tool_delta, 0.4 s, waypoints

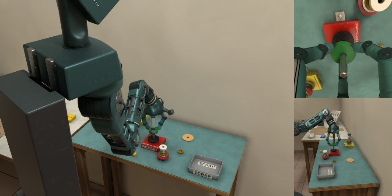R 16 853 1192, 0 100 -1, -89 0 -46, 41, tips 0 -28 152, 25 14 152, -26 15 152. Base. Camera 949, -1 50 87, 100 2 0

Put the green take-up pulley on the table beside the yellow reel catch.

R499504430500500496485t500509497i489494496m511493496 B500500500
